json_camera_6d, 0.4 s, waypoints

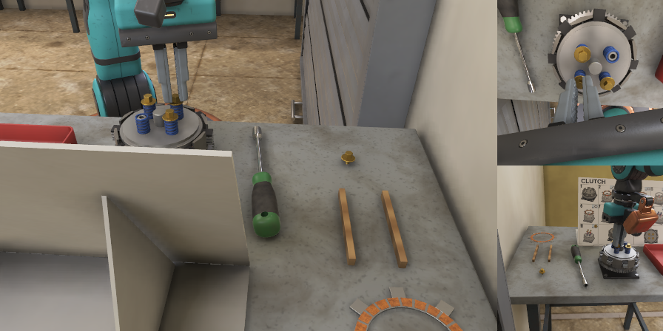R -96 -98 579, 0 79 61, -97 14 -19, 9. Camera 391, 0 -79 -61
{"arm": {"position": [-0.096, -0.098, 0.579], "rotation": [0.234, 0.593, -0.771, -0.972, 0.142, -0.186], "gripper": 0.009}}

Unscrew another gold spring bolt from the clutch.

{"arm": {"position": [-0.096, -0.097, 0.579], "rotation": [0.021, 0.610, -0.792, -1.000, 0.011, -0.017], "gripper": 0.024}}
